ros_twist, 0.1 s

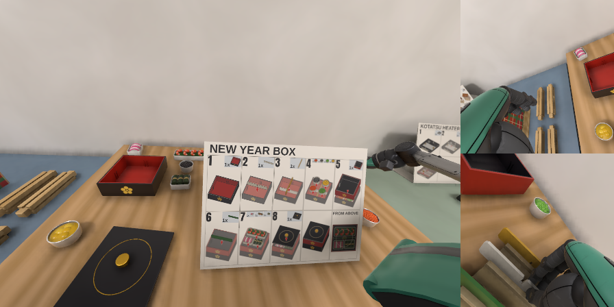R 374 -739 38, 6 -2 -100, 99 9 5, 0, tips 16 40 124, 22 54 126, 4 52 125, -13 49 122, -28 50 109. L 486 251 383, 0 0 -100, -100 0 0, 96, tips 15 12 123, 21 -106 124, 4 -106 125, -13 -107 122, -28 -104 102. Base. Head -28 22. Camera 172 -44 432, 73 -44 -53, -46 -88 9

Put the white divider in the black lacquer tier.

right_twist: {linear: {x: 0.000, y: 0.000, z: 0.000}, angular: {x: 0.00, y: 0.00, z: 0.00}}
right_gripper: {position: 0.000}
right_thumb: {thumb_x: 0.000, thumb_y: 0.000, thumb_z: 0.000}
right_index: {index_x: 0.000, index_y: 0.000, index_z: 0.000}
right_middle: {middle_x: 0.000, middle_y: 0.000, middle_z: 0.000}
right_ring: {ring_x: 0.000, ring_y: 0.000, ring_z: 0.000}
right_little: {little_x: 0.000, little_y: 0.000, little_z: 0.000}
left_twist: {linear: {x: 0.000, y: 0.000, z: 0.000}, angular: {x: 0.00, y: 0.00, z: 0.00}}
left_gripper: {position: 0.096}
left_thumb: {thumb_x: 0.000, thumb_y: 0.000, thumb_z: 0.000}
left_index: {index_x: 0.000, index_y: 0.000, index_z: 0.000}
left_middle: {middle_x: 0.000, middle_y: 0.000, middle_z: 0.000}
left_ring: {ring_x: 0.000, ring_y: 0.000, ring_z: 0.000}
left_little: {little_x: 0.000, little_y: 0.000, little_z: 0.000}
cmd_vel: {linear: {x: 0.000, y: 0.000}, angular: {z: 0.00}}
head: {pan: 0.00, tilt: 0.00}
